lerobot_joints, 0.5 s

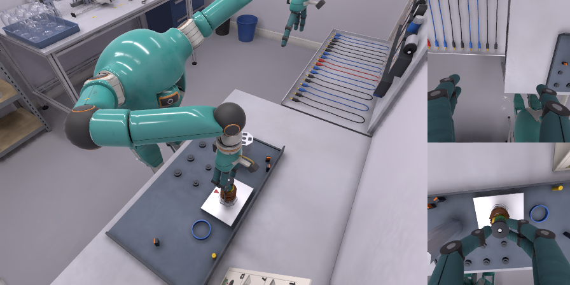R joints 133 70 -97 86 -68 87 -47, 566 -237 137, 2 1 -100, -3 -100 -1, 22, tips 0 -20 144, 12 20 146, -12 20 146. L joints 146 84 -88 81 -66 115 -58, 485 348 301, 0 0 -100, 0 -100 0, 126, tips 0 75 145, 12 -74 147, -12 -74 147. Torso joints 394. Base. Camera 748 -564 728, -38 54 -76, 83 55 -2
{"right_j1.pos": 133.5, "right_j2.pos": 69.6, "right_j3.pos": -97.1, "right_j4.pos": 85.6, "right_j5.pos": -67.5, "right_j6.pos": 87.4, "right_j7.pos": -46.7, "right_grip.pos": 18, "right_thumb_x.pos": 0.0, "right_thumb_y.pos": -19.6, "right_thumb_z.pos": 144.3, "right_index_x.pos": 11.5, "right_index_y.pos": 19.9, "right_index_z.pos": 146.0, "right_middle_x.pos": -11.5, "right_middle_y.pos": 19.7, "right_middle_z.pos": 145.9, "left_j1.pos": 145.7, "left_j2.pos": 84.0, "left_j3.pos": -87.5, "left_j4.pos": 81.2, "left_j5.pos": -65.8, "left_j6.pos": 115.2, "left_j7.pos": -57.8, "left_grip.pos": 100, "left_thumb_x.pos": 0.0, "left_thumb_y.pos": 75.1, "left_thumb_z.pos": 145.5, "left_index_x.pos": 11.5, "left_index_y.pos": -74.1, "left_index_z.pos": 146.5, "left_middle_x.pos": -11.5, "left_middle_y.pos": -74.1, "left_middle_z.pos": 146.5, "t1.pos": 393.5, "forward.pos": 0.0, "left.pos": 0.0, "turn_left.pos": 0.0}

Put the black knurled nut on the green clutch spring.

{"right_j1.pos": 137.1, "right_j2.pos": 68.4, "right_j3.pos": -103.5, "right_j4.pos": 84.8, "right_j5.pos": -65.1, "right_j6.pos": 85.2, "right_j7.pos": 18.4, "right_grip.pos": 6, "right_thumb_x.pos": 0.0, "right_thumb_y.pos": -7.2, "right_thumb_z.pos": 139.8, "right_index_x.pos": 11.5, "right_index_y.pos": 8.7, "right_index_z.pos": 142.6, "right_middle_x.pos": -11.5, "right_middle_y.pos": 9.5, "right_middle_z.pos": 143.3, "left_j1.pos": 145.6, "left_j2.pos": 83.9, "left_j3.pos": -87.6, "left_j4.pos": 81.2, "left_j5.pos": -65.8, "left_j6.pos": 115.1, "left_j7.pos": -57.8, "left_grip.pos": 100, "left_thumb_x.pos": 0.0, "left_thumb_y.pos": 75.1, "left_thumb_z.pos": 145.5, "left_index_x.pos": 11.5, "left_index_y.pos": -74.1, "left_index_z.pos": 146.5, "left_middle_x.pos": -11.5, "left_middle_y.pos": -74.1, "left_middle_z.pos": 146.5, "t1.pos": 393.8, "forward.pos": -0.1, "left.pos": -0.1, "turn_left.pos": 0.0}
